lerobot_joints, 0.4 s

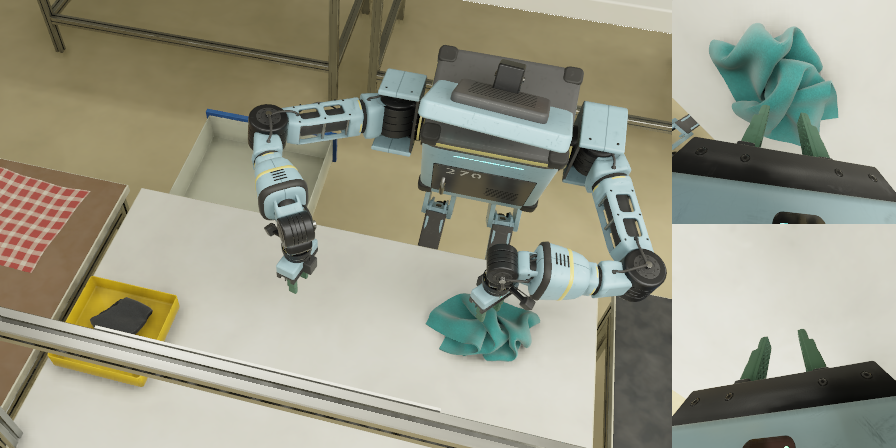R joints 129 64 -103 99 -84 88 -40, 500 -386 973, 0 0 -100, -97 25 0, 39. L joints 105 25 -82 109 84 -98 132, 432 75 921, -3 3 -100, 75 -65 -4, 40. Torso joints 419. Base. Camera 1412 -77 2446, -59 -14 -79, -25 97 1
{"right_j1.pos": 129.1, "right_j2.pos": 63.6, "right_j3.pos": -103.0, "right_j4.pos": 99.1, "right_j5.pos": -84.1, "right_j6.pos": 88.4, "right_j7.pos": -40.5, "right_grip.pos": 35, "left_j1.pos": 105.3, "left_j2.pos": 25.4, "left_j3.pos": -82.5, "left_j4.pos": 109.0, "left_j5.pos": 84.0, "left_j6.pos": -97.8, "left_j7.pos": 131.8, "left_grip.pos": 37, "t1.pos": 419.1, "forward.pos": 0.0, "left.pos": 0.0, "turn_left.pos": 0.0}

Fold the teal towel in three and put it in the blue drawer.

{"right_j1.pos": 126.0, "right_j2.pos": 53.9, "right_j3.pos": -101.7, "right_j4.pos": 98.2, "right_j5.pos": -84.6, "right_j6.pos": 86.0, "right_j7.pos": -41.0, "right_grip.pos": 35, "left_j1.pos": 101.2, "left_j2.pos": 12.7, "left_j3.pos": -84.7, "left_j4.pos": 95.9, "left_j5.pos": 79.6, "left_j6.pos": -95.3, "left_j7.pos": 147.5, "left_grip.pos": 37, "t1.pos": 419.1, "forward.pos": 0.2, "left.pos": -0.3, "turn_left.pos": 0.0}
